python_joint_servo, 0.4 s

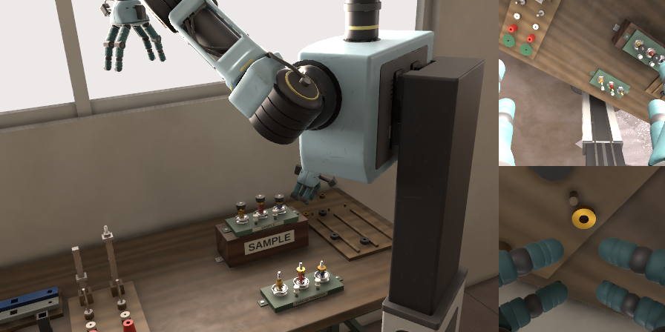R joints 37 68 -82 90 58 -37 -62, 414 -389 59, 24 3 -97, -12 99 0, 21, tips 19 -19 109, 19 18 109, -19 18 109, -19 -18 109. L joints 131 5 -128 43 -40 101 -62, 559 115 606, 0 0 -100, 0 -100 0, 112, tips 19 66 131, 19 -66 131, -19 -66 131, -19 66 131. Torso joints 833. Base. Camera -323 847 777, 57 -73 -37, -80 -59 -5
right.servo_j([0.640, 1.187, -1.426, 1.568, 1.014, -0.640, -1.074])
right.gripper.move(0.021)
right.move_thumb(0.019, -0.019, 0.109)
right.move_index(0.019, 0.018, 0.109)
right.move_middle(-0.019, 0.018, 0.109)
right.move_ring(-0.019, -0.018, 0.109)
left.servo_j([2.290, 0.093, -2.242, 0.753, -0.694, 1.764, -1.078])
left.gripper.move(0.112)
left.move_thumb(0.019, 0.066, 0.131)
left.move_index(0.019, -0.066, 0.131)
left.move_middle(-0.019, -0.066, 0.131)
left.move_ring(-0.019, 0.066, 0.131)
torso.move(0.833)
base.move(0.000, 0.000, 0.000)

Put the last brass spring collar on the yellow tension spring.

right.servo_j([0.637, 1.160, -1.428, 1.537, 1.011, -0.634, -1.076])
right.move_middle(-0.019, 0.018, 0.108)
right.move_ring(-0.019, -0.018, 0.108)
